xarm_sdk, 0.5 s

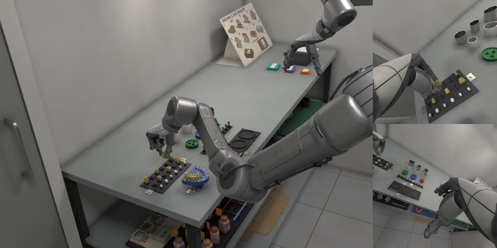R 515 -250 308, 0 0 -100, 100 0 0, 104, tips 9 -10 133, 25 112 135, 7 113 135, -11 113 131. L 782 189 85, 0 0 -100, -99 -14 0, 2, tips 16 -38 135, 17 -64 135, 7 -48 71, -11 -45 63. Base. Camera -137 938 843, 64 -60 -48, -72 -69 -8
right.set_servo_cartesian([515.1, -249.9, 308.0, -179.9, -0.1, 90.0])
right.set_gripper_position(850)
right.move_thumb(8.8, -10.0, 133.1)
right.move_index(24.9, 112.2, 134.9)
right.move_middle(6.5, 112.7, 135.3)
right.move_ring(-11.4, 113.1, 131.3)
left.set_servo_cartesian([781.6, 188.7, 85.2, -179.8, 0.0, -82.2])
left.set_gripper_position(18)
left.move_thumb(16.4, -37.6, 134.7)
left.move_index(16.9, -64.4, 135.4)
left.move_middle(7.1, -47.7, 70.9)
left.move_ring(-10.7, -44.6, 62.6)
base.move(0.0, 0.0, 0.0)

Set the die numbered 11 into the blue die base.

right.set_servo_cartesian([514.7, -249.4, 308.4, -179.9, 0.1, 90.0])
left.set_servo_cartesian([666.8, 178.1, 98.8, -180.0, -0.1, -96.8])
left.set_gripper_position(0)
left.move_thumb(16.4, -44.6, 132.7)
left.move_index(17.8, -57.6, 133.2)
left.move_middle(7.0, -47.6, 70.1)
left.move_ring(-10.7, -45.5, 61.8)
base.move(0.0, 0.1, 0.0)
